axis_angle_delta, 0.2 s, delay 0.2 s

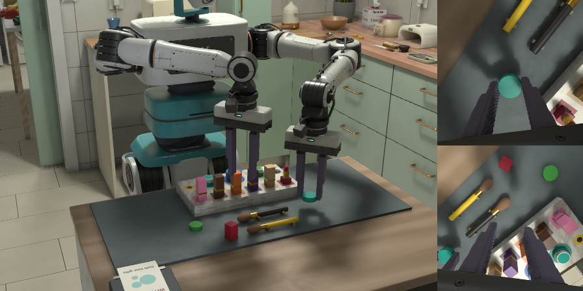R 517 -40 130, -1 0 -100, -77 -64 0, 43. L 547 133 52, 0 -1 -100, -71 -70 0, 37. Base. Camera 1631 -549 698, -86 35 -38, 38 93 -1

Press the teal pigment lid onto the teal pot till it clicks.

right position: 6.7 -5.2 -2.0; rotation: -0.01 -0.03 -1.00 15.5
left position: -3.6 -4.2 6.9; rotation: 0.04 -0.01 1.00 6.5; gripper: 2.2
base: 0.0 0.0 0.0
